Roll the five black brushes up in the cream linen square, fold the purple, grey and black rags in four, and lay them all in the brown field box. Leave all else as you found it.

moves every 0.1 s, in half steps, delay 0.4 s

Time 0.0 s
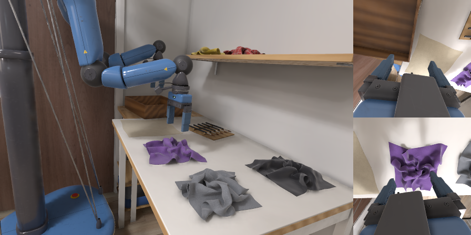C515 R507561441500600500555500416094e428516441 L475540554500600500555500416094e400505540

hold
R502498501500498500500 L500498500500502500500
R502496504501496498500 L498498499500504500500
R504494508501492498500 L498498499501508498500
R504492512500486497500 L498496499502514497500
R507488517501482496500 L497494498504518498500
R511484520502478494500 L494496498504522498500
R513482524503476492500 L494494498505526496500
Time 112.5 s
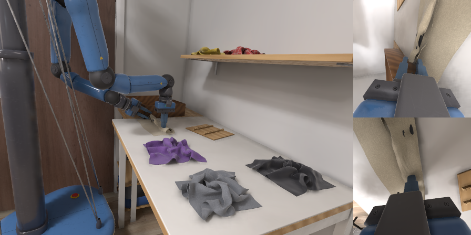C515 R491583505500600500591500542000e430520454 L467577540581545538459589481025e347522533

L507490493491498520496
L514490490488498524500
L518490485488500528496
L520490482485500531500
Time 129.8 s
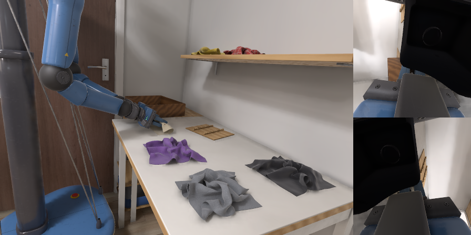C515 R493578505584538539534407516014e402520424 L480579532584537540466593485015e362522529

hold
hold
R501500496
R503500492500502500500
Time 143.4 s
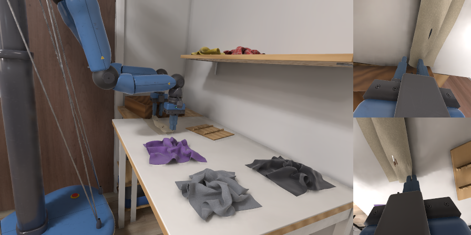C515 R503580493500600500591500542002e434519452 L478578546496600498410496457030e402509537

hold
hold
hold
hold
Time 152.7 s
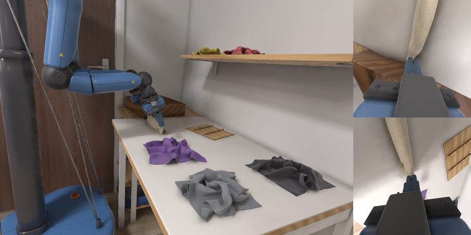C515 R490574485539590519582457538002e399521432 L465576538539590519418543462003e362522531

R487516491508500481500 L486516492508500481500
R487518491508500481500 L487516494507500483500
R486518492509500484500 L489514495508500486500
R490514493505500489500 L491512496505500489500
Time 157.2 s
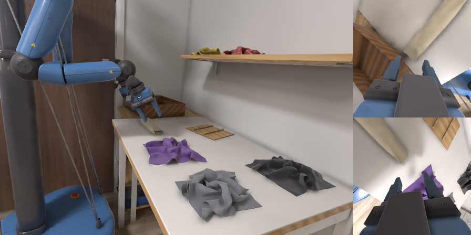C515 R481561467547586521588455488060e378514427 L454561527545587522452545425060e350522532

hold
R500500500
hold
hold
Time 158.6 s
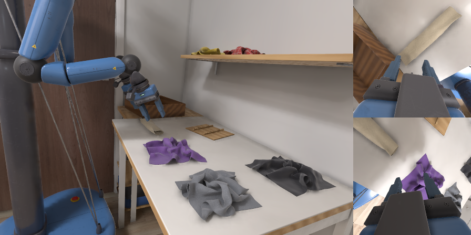C515 R485558455543588519589461477060e383515421 L459559516542588519457538418060e358522523

B491450488
B491449488
B492449488
B492449489
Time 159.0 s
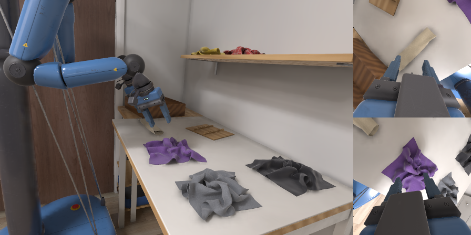C515 R492558434544588517589461475060e389515404 L468558496543588518455538419060e367522506

B492451489
B492453489
B493456490
B494460491
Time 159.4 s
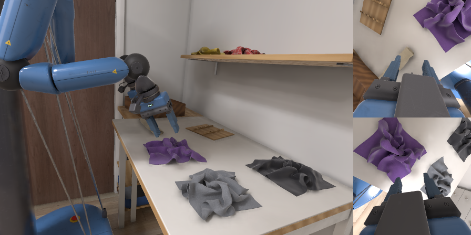C515 R500558408544588516588461471060e396515382 L477558471544588517452538421060e377522485

B494465492
B495471493
B496476494
B497482496
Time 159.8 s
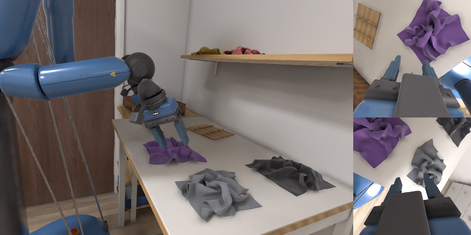C515 R506558384545588515587461468060e401515361 L486558448544588515450538423060e386522465

B498488497
B499495499
hold
hold
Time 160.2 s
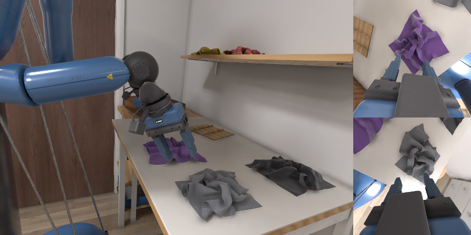C515 R509558368545588514586461466060e404515348 L491558433544588514448539424060e391522452

hold
hold
hold
R499500502502502501484 L500500500499498502484
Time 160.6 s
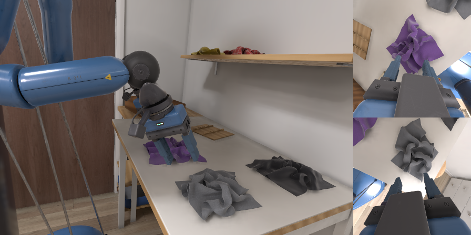C515 R510558365545588514586461466060e405515345 L492558429544588514447539424060e392522449

R496500507501504503500 L498502504497494501500
R494502515502506505500 L494502508493488501500
R494504521504510509500 L492504512489484503500
R491504527505512512500 L492504512488482505500
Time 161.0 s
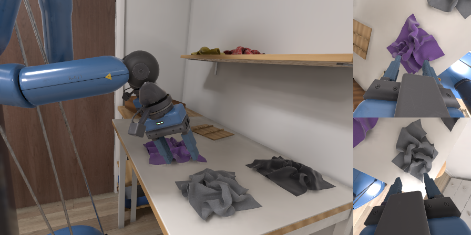C515 R510558365545588513586461466060e405515345 L492558430545588514447538424060e392522449

R488504532507514513500 L492506512487478507500
R484506535509516514500 L488506514485474508500
R484508537508518515500 L487506516483472507500
R483508541508518515500 L486508518483470507500
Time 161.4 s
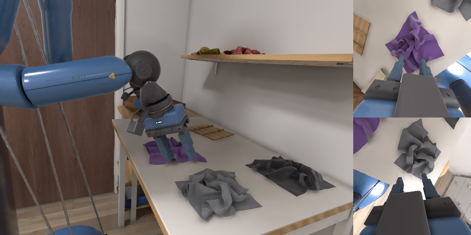C515 R509558368543589513585464462050e407516343 L491559431543589513452535419044e392522449

R483508543509520518500 L486510518483470507500
R483506543511520519500 L486510518483472507500
R483508543510518516500 L487508516483472507500
R482508540510518516500 L488508514483472507500
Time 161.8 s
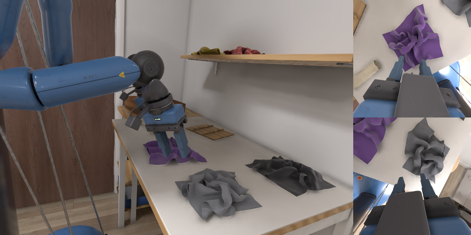C515 R506559375536592513583475451044e412517340 L489560433536593510466523409044e392522449

R482508536508518515500 L489508512486476506500
R484508532506518514500 L489508512490480506500
R484508530505518512500 L490510511492482507500
R485508528502518510500 L491510509494482508500
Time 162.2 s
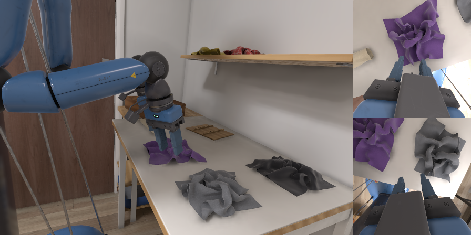C515 R502562385525596515576491436044e418519339 L485563438528596504489508401044e392522449

R485510528498520508500 L492510512496482507500
R484510528496520507500 L490510511498484508500
R483510529495522509500 L490512511499484511500
R483512529495522509500 L490512511497484510500
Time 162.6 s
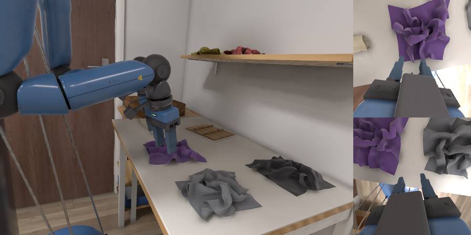C515 R498563393517597517567502426044e423520339 L483565440523597500506498400044e391522448

R483512529495522509500 L490514511498484508500
R482512527496522507500 L491514509498484508500
R483514525496520507500 L491512509498486508500
R485514524496518507500 L490512506499486506500
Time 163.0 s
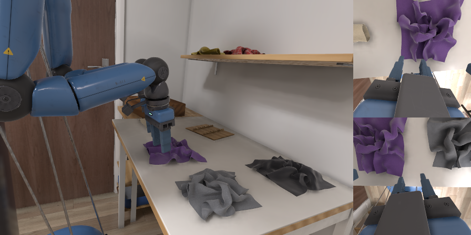C515 R495566399513598512554503416044e428521340 L481567443517599500519497402044e393522448

R486514522496518507500 L492514507499488506500
R487514520499516506500 L493516505499490506500
R488514519499514506500 L495514504499490506500
R491514513497512505500 L496514503498492504500
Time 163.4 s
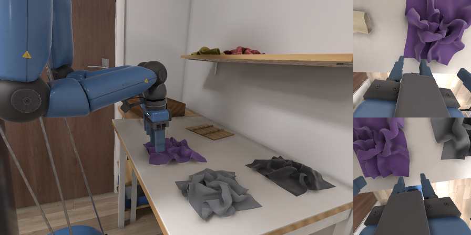C515 R491569405509599507539503408044e432522342 L479570445510599500531497405044e394522448

R495514511498508504500 L496514503498494504500
R496516507499504502500 L495514502
R498518504501502503500 L497514501499498502500
R499520502500502504500 L498518499498498504500
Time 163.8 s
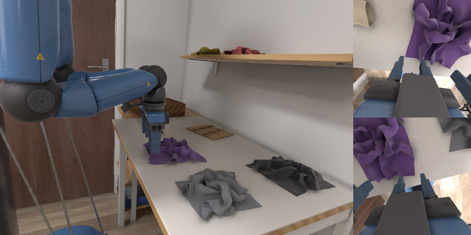C515 R488572410505600504527503404044e435522345 L477573446505600500539498408044e395522448

R499520502 L500518500498500504500
R499520502499500502500 L502516501
R499518502 L502514501499500502500
R499514502 L500510500
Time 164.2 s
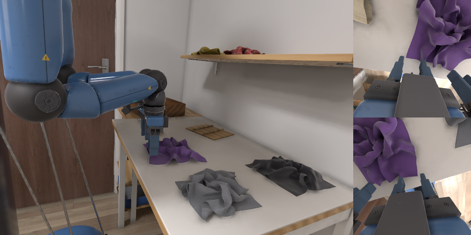C515 R487576411502600503523502403044e437522347 L477577447503600499542498409044e395522448

R499510502501500503500 L500506500
L500504500
R500500500500500500500
hold
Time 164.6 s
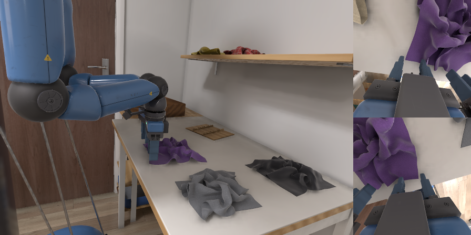C515 R487580412501600502522502403044e437522347 L477581447501600498542498409044e396522448

hold
R502506501 L500506500
R502520501 L500520500
R502524501 L500524500
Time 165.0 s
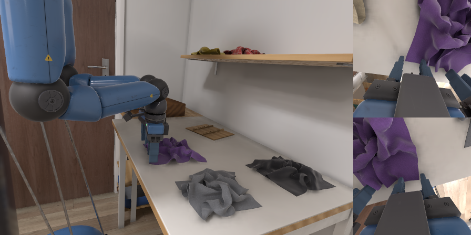C515 R487582412499600502522502403044e438522348 L477582447501600498542498409044e396522448

R502514501 L500516500
R502506501 L500508500
R500506500 L498508499
hold
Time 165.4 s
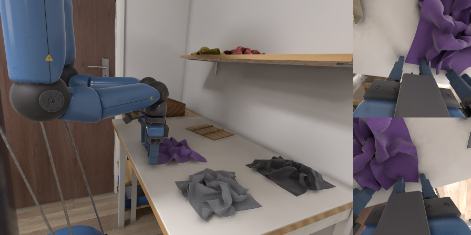C515 R487584412500600502522502403044e438522348 L477584447501600498542498409044e396522448

L498508499501500503500
hold
L497506501
R501504498500500500494 L499506502502500501494
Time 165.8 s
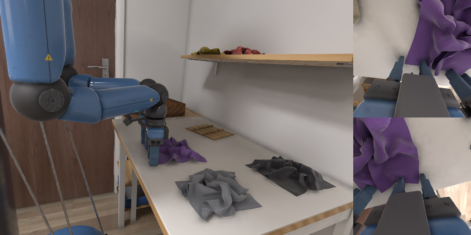C515 R487585412500600503522503403043e438522348 L477585447502600498542497409044e396522448

hold
R501506498498500499493
hold
hold
R500504500
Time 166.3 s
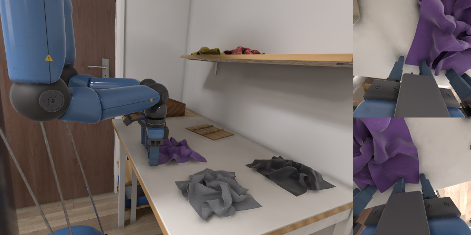C515 R487585412500600503522503403043e438522348 L477585447501600498542497409044e396522448

R500504500499500502494 L497508501501500503493
R501506498
hold
R501506498498500499500 L496506503
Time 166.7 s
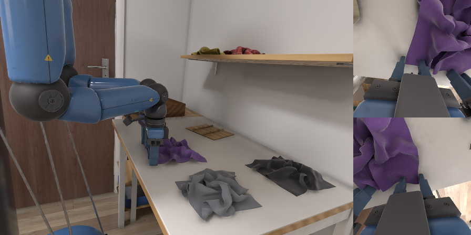C515 R487585412500600503522503403036e438522348 L477585446502600498542497409038e396522448

R501506498498500499493 L496506503502500501493
L497508501
R499506497
hold
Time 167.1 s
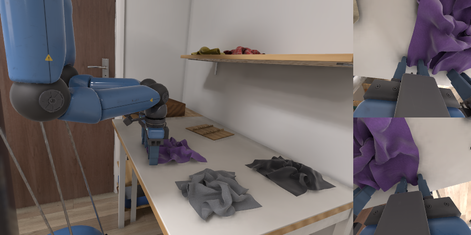C515 R487585412500600503522503403031e438522348 L477585446501600498542497409031e397522448

R499506497497500501494 L497508501501500503494
hold
hold
L498506504
R499506497500500500493 L496506503501500503493
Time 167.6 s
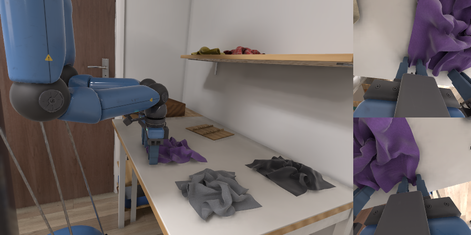C515 R487585412500600503522503403024e438522348 L477585446502600498542497409024e396522448

L497508501
R499506497497500501500
L497506501
R499506497497500501495 L497506501502500501496
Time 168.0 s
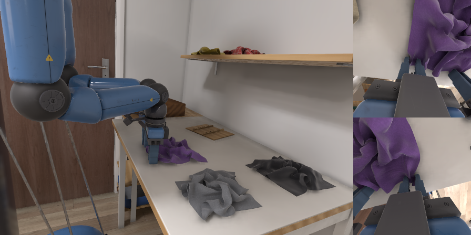C515 R487585412500600503522503403019e438522348 L477585446502600498542497409018e397522448

L497508501
hold
hold
hold
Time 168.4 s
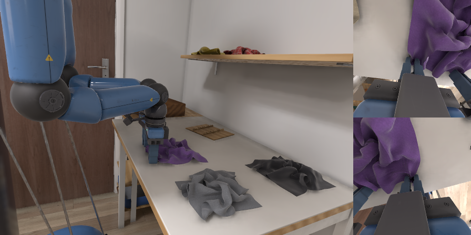C515 R487585412500600503522503403012e438522348 L477585446501600498542497409012e397522448

L497506501
hold
R501506498500500500500 L497508501
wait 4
L497506501
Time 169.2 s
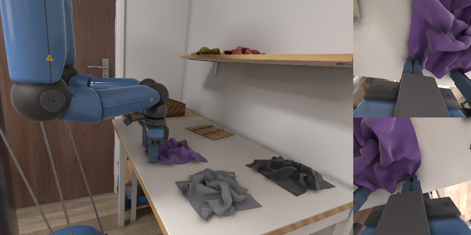C515 R487585412500600503522503403007e438522348 L477585446502600498542498409007e396522448

hold
L497508501
hold
hold
hold
hold
hold
L497506501
hold
L497508501
hold
hold
hold
hold
hold
L497506501
hold
L497508501
hold
hold
hold
hold
hold
hold
L497506501
hold
L497508501
hold
hold
hold
hold
hold
hold
L497506501
hold
L497508501
hold
hold
hold
hold
hold
hold
hold
L497506501
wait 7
R501504498 L497502501
R501498498498498499500 L497498501
R502490496 L498490504502498501495
R502482496496498498495 L500480504
R503476499496496498500 L499474502504500502500
R504470500499496497500 L499472502504500500500
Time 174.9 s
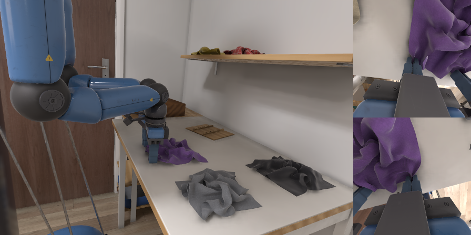C515 R487585412500600502523502403006e438522348 L477585447501600498542498409006e396522448

R504468500500496496500 L500468504504500497500
R507462499501494494500 L502462505503500495500
R511454501502494492500 L504454506504500493500
R514446503503494490500 L504446509505500491500
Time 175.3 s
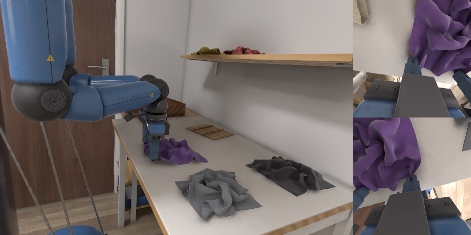C515 R488581412501600501525500403003e438522348 L477581447501600500542500409003e396522448

R515440506504492488500 L503440511505500491500
R518434505504490488500 L505436512505500489500
R520434506504492488500 L508434511506500488500
R520434506504492488500 L506434510506500488500
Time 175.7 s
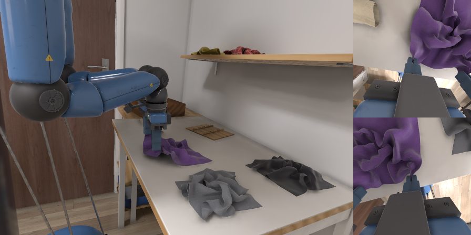C515 R490571412506600502529500404003e438522348 L477571449505600503542500409003e395522448

R518436505504492488500 L506436510505500489500
R516440504504492488500 L506440510505500489500
R516448504503492490500 L506448510505500491500
R513456505502494492500 L505458507504500493500
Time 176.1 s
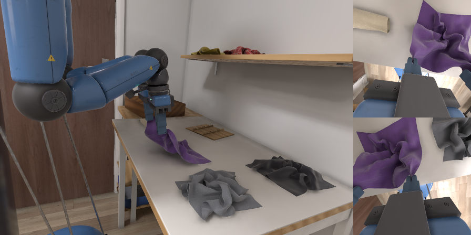C515 R494557413515599506535500406003e438522349 L478557451514599507542500409003e394522448

R508470502503496495500 L504470506503500495500
R505482503502498496500 L503480504502500496500
R502490501501498498500
L500498500
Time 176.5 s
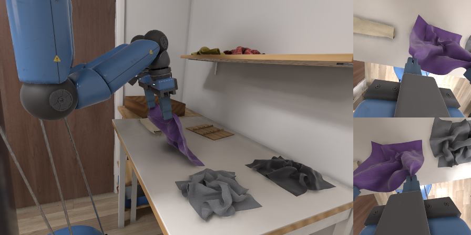C515 R498544414522597510540500409003e440522351 L480544453522597510542500409003e395522448

R500500500
hold
hold
hold
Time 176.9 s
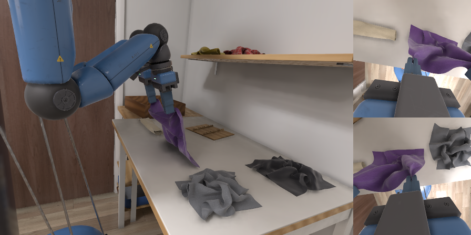C515 R499541414524596511542500409003e441522352 L480541454524596512542500409003e396522448

hold
R499500502 L500498500
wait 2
L500500500
hold
R503494499502500496500 L502494501502500496500
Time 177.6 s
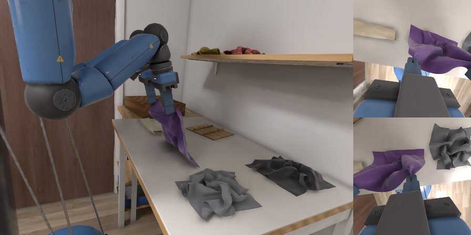C515 R499541415524596511542500409003e441522352 L480541454524596512542500409003e396522448

R505482498504500493500 L503482504504500493500
R508466497504500488500 L503468508504500488500
R513452497506500483500 L505454512506500483500
R514446498509500482500 L507446513510500480500
R514444498509500482500 L510444512510500480500
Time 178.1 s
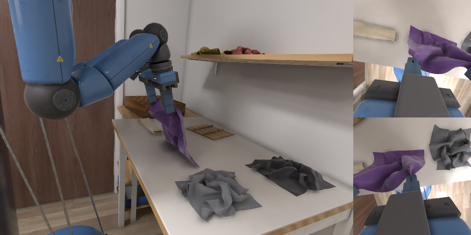C515 R499540415526596512542500409003e441522352 L481540454525596512542500409003e396522448

R514448498507500481500 L510448512507500481500
R513454500506500483500 L509454509506500485500
R513458502507500486500 L509458509506500488500
R513458502506500488500 L509458509507498486500
